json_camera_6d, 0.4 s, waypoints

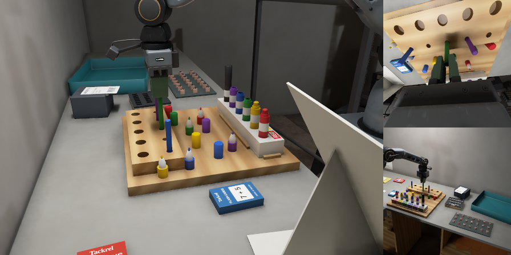R -77 -88 749, 2 91 42, -23 -40 89, 11. Base. Camera 386, -2 -91 -42
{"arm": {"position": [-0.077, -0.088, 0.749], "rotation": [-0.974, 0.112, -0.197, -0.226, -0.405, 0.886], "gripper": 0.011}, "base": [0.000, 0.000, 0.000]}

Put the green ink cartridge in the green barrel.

{"arm": {"position": [-0.025, -0.139, 0.733], "rotation": [-0.974, 0.112, -0.197, -0.226, -0.405, 0.886], "gripper": 0.000}, "base": [0.000, 0.000, 0.000]}
